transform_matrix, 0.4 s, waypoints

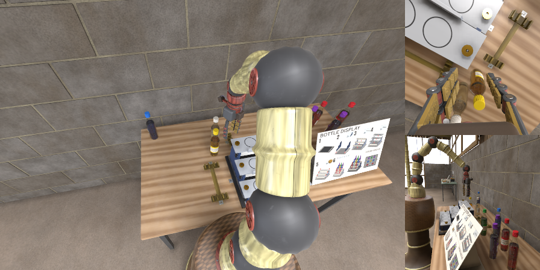R 491 -267 1010, -1 -1 -100, -24 97 0, 54. Base. Camera 43 150 1714, 55 -32 -77, -50 -87 0
matrix: -0.971 -0.237 -0.005 0.491 -0.237 0.971 -0.006 -0.267 0.007 -0.005 -1.000 1.010; gripper: 0.054
base: 0.000 0.000 0.000

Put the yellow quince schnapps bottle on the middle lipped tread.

matrix: -0.614 -0.789 -0.005 0.527 -0.789 0.614 -0.005 -0.252 0.006 0.001 -1.000 1.011
